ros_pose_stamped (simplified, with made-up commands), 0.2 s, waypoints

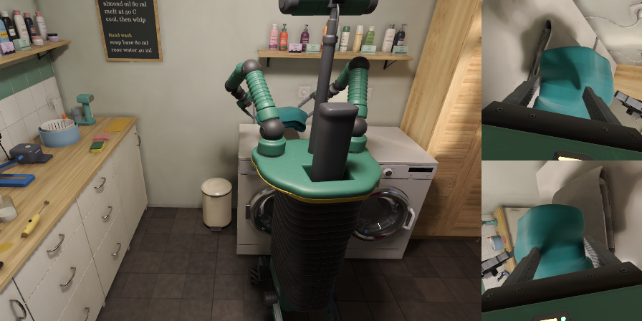R 591 -141 218, 28 66 -70, -2 -72 -69, 84. L 600 157 217, 24 -67 -70, -2 -72 69, 84. Base. Camera -1176 521 869, 87 -13 -48, -14 -99 2
right_pose: {position: {x: 0.5911, y: -0.1412, z: 0.2181}, orientation: {x: -0.919, y: 0.065, z: -0.128, w: 0.368}}
right_gripper: {position: 0.0841}
left_pose: {position: {x: 0.5999, y: 0.1571, z: 0.2175}, orientation: {x: 0.921, y: 0.037, z: 0.116, w: 0.369}}
left_gripper: {position: 0.0842}
base: {forward: 0.0000, left: 0.0000, turn_left: 0.000}

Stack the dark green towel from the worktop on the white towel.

right_pose: {position: {x: 0.6146, y: -0.1546, z: 0.2080}, orientation: {x: -0.910, y: 0.084, z: -0.136, w: 0.382}}
right_gripper: {position: 0.0817}
left_pose: {position: {x: 0.6364, y: 0.1189, z: 0.2085}, orientation: {x: 0.914, y: 0.015, z: 0.107, w: 0.391}}
left_gripper: {position: 0.0818}
base: {forward: -0.0001, left: 0.0004, turn_left: 0.000}
